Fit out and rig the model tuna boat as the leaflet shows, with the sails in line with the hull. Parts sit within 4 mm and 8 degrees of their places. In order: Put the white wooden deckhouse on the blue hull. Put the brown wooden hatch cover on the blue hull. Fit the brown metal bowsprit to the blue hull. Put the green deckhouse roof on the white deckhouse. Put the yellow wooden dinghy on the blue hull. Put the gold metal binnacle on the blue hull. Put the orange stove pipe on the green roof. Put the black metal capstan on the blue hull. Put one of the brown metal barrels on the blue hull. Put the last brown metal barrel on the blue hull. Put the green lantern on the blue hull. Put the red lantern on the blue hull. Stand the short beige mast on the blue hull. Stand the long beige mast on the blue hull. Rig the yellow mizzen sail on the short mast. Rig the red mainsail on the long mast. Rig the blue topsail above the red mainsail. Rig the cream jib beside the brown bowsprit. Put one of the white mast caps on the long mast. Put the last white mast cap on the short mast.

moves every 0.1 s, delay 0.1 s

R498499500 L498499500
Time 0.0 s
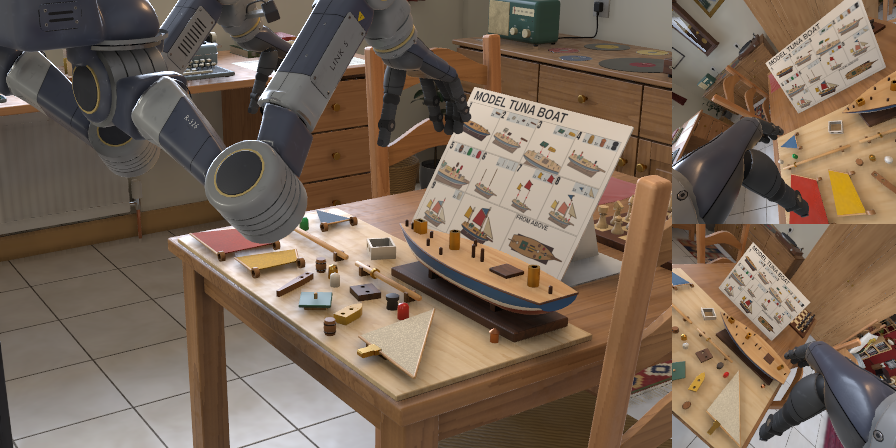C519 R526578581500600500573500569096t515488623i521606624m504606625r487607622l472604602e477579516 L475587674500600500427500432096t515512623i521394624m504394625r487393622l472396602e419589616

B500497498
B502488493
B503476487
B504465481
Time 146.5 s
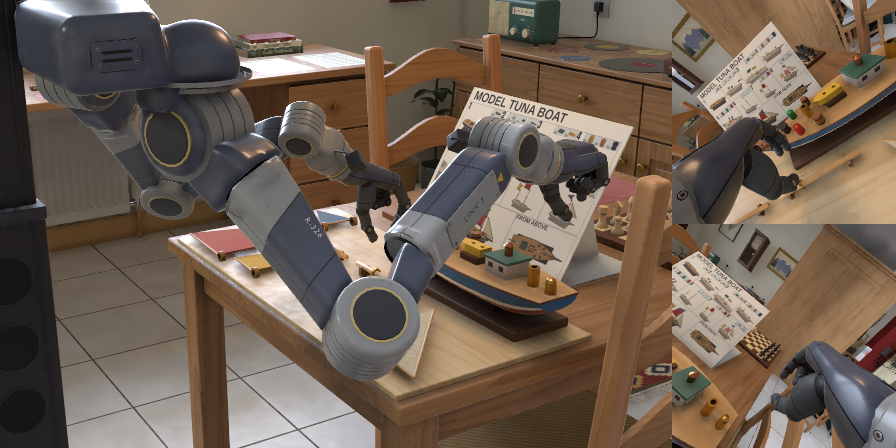C519 R582604581534587536560450563013t515527624i515567625m506543574r490541566l478539560e508610491 L520634639515598510416518448033t515479625i523431626m506431626r490460566l479461559e428620658

L499518486501500498500t500495500e496506494
L499518487t500494500
L500519492t500495499i500503499m500503499r500500499
L501518498t500498500i500501500m501500500r500501500
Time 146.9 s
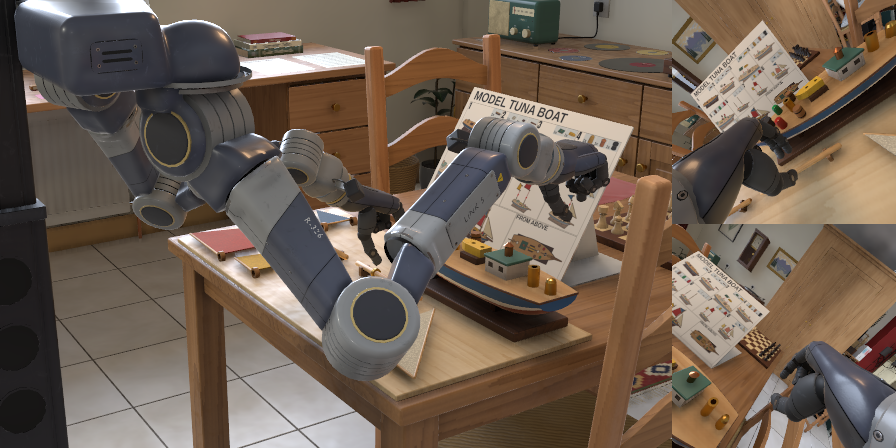C519 R582604581534587536560450563013t515527624i515567625m506543574r490541566l478539560e508610491 L520643633517598511417521449023t515473625i523435626m506435625r490460566l479461559e426623654

L500511500r500500501
L499504500i500499500m500499500r500500501
L499500500
hold
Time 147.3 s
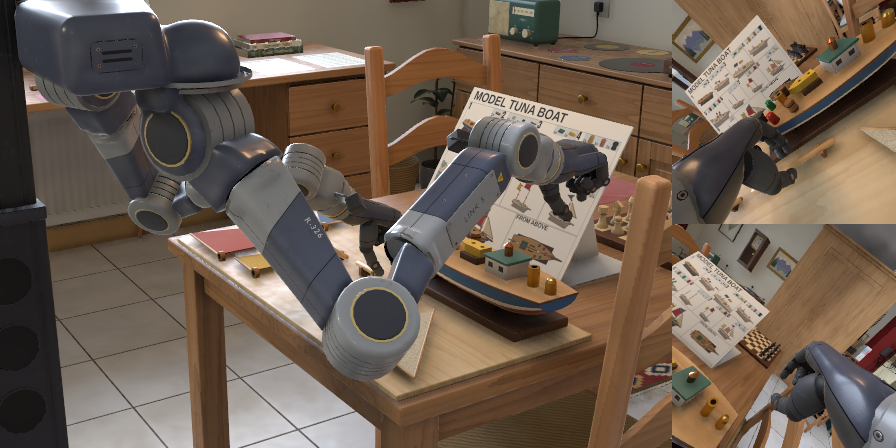C519 R582604581534587536560450563013t515527624i515567625m506543574r490541566l478539560e508610491 L521647633517598511417520449021t515472625i523436625m506435625r490460566l479461559e424625653

hold
hold
R498499501 L499499501
hold
R498499501 L499499501
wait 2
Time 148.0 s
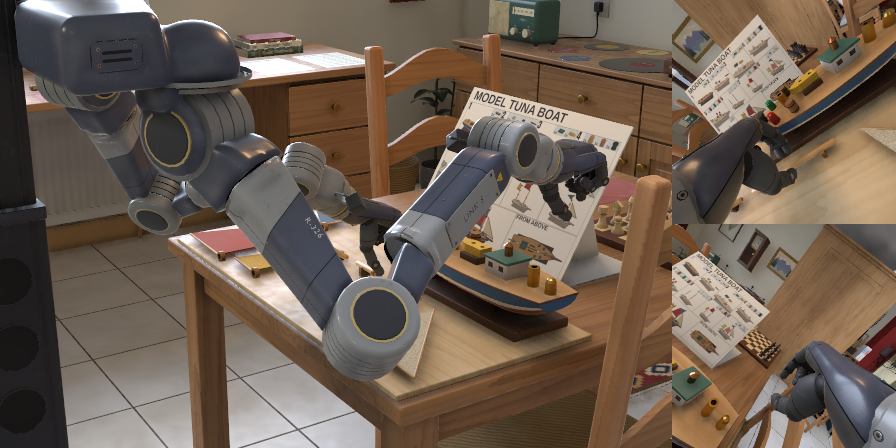C519 R582604581534587536560450563013t515527624i515567625m506543574r490541566l478539560e508610491 L521647633517598511417520449021t515472625i523435625m506435625r490460566l479461559e424625653

hold
L500504501
L501509502t500498499i500499500
L501511503500500499500t500494499i500501500m500502500r500500499
L501510502t499497500i500502500m500503500
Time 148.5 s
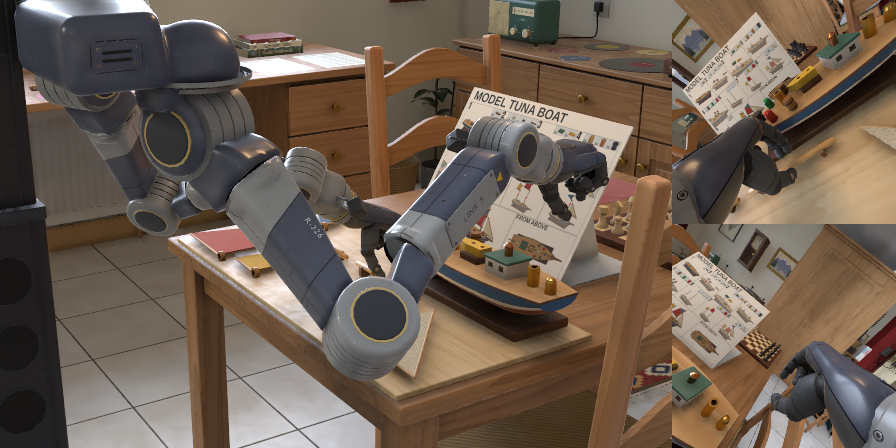C519 R582604581534587537560450563013t515527624i515567625m506543574r490541566l478539560e508610491 L521649634517598511417520449020t516470624i523435625m506435625r490460566l479461559e424625652

L501510501t500498500i500501500m500501500
L501510501t500494498i500503499m500503499r500500498l500500498
L500506501t500499500i501500500m500501500r500500501l501500500
Lt500496499i500502500m500502499r500499500l501500500
